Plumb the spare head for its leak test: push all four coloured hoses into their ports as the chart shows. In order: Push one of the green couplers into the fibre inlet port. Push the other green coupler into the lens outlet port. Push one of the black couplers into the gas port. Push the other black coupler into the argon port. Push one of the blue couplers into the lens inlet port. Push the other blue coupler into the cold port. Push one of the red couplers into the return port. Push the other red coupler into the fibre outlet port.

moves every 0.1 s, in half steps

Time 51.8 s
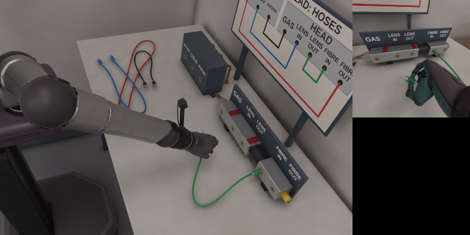C547 R540701407511583555598500479003t517534606i519559608m507545563r490543556l478541551e448602349

R511498493506546499500
R511498493504546498500e486568460
R513500493502546498500
R517500494498546498500
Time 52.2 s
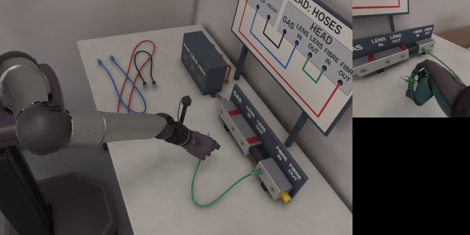C547 R543701405527582551588501453003t517534606i519559609m507545563r490543556l478541551e446613342

R521504494496544502500t502508496i501490494
R525506495494544503500
R533510494489542509500t503510495i502488493e558506541
R539514492485542512500t502507496i502491495l500501500e568500554
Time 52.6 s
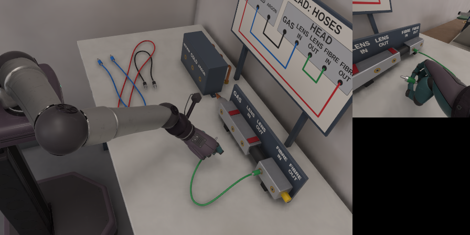C547 R549702403536585539573501431003t518534606i519558608m507545563r490543556l478541551e452617345

R543514497482538518500t502509496i502490494e575496567
R544512501482538520500t502511495i502488493
R545508507483536522500t501513494i502486492
R547506511483536524500t502515493i503485491
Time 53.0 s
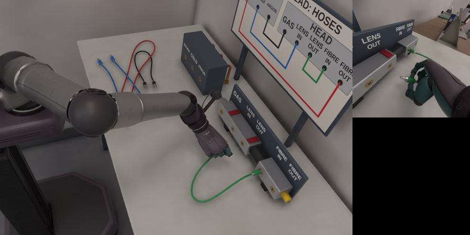C547 R557705403533592522555500416003t517534606i521558608m507545563r490543556l478542551e465617357

R545504515485532522500t502516491i501484489
R540502517488530521500t504517491i502483489
R533500514492524517500t503515492i503485491
R523498511494518513500t502510495i502489494
